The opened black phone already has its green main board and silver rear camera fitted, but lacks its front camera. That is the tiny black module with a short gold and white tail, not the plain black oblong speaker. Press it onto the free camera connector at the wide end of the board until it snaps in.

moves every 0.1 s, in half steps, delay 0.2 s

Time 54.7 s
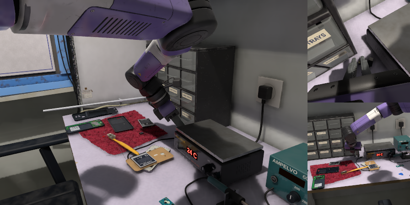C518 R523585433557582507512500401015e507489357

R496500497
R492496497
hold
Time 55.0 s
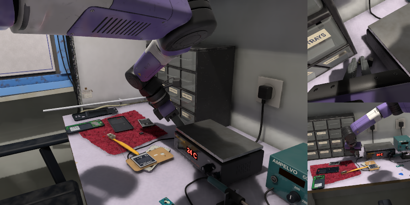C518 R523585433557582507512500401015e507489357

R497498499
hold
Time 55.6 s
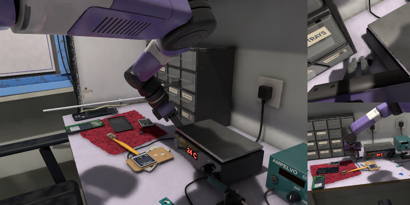C518 R522585433557582507512500401015e507489357

hold
hold
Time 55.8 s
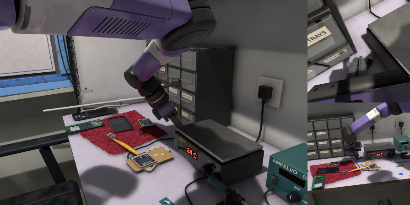C518 R522585433557582507512500401005e507489357

hold
R499494498
R494484496
R488474497
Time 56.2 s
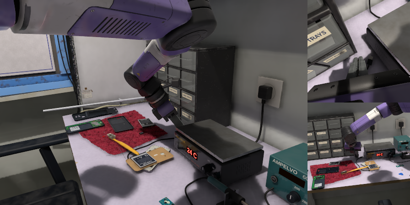C518 R521585433557582507512500401005e507489357

R480468496
R479466497
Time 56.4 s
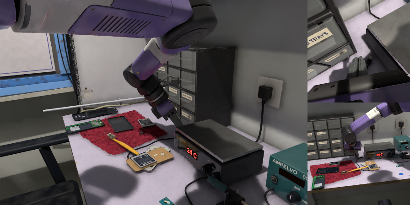C518 R520582433557582507512500401005e507487357

R482470495
R488480497
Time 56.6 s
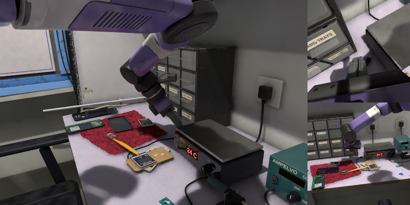C518 R518579433557582507512500401005e507485357

R495488498
hold
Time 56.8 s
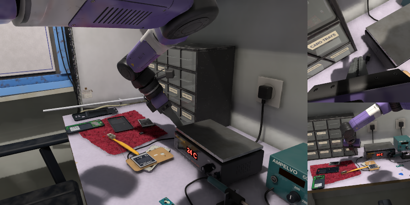C518 R516577432557582507512500401005e507483357

hold
hold
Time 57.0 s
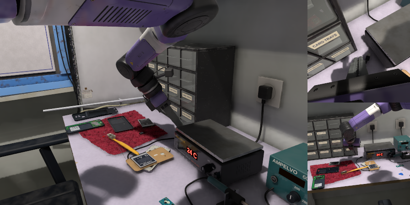C518 R516576432557582507512500401005e507483357

R489492492500508500500e498506501
R474484482500518500500
R449476467500536500500
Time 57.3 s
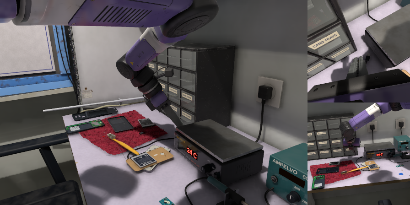C518 R516576432557582506511500401005e507484357

R427470453499552498500
R416474444499558498500
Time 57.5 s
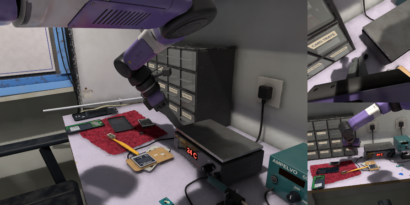C518 R512574430557582501502500400005e505483359

R413480442500558500500
R410486441498560501500e461496530
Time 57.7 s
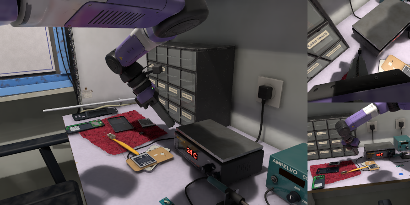C518 R503571424556582489481500402005e501484362

R408490442498560501500e454478535
R407494444500560500500
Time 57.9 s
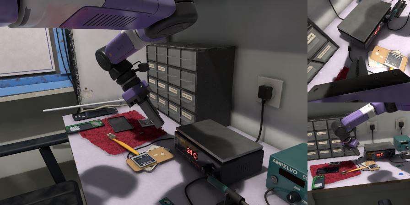C518 R494570418552582477460500409005e497484365

R407500444500560500500e470488521
R407508444498560501500e475494516
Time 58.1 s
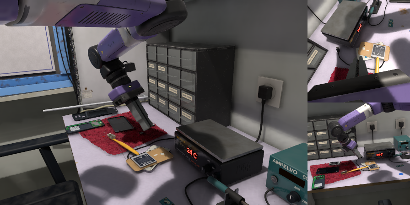C518 R484569412546582466440501420005e494482368

R406510447499560503500e488514508
R408522446499560503500e500534500
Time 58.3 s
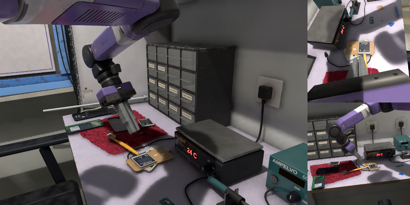C518 R473570406538582456424501435005e490481370

R413528451501558502500
R431536462500544500500
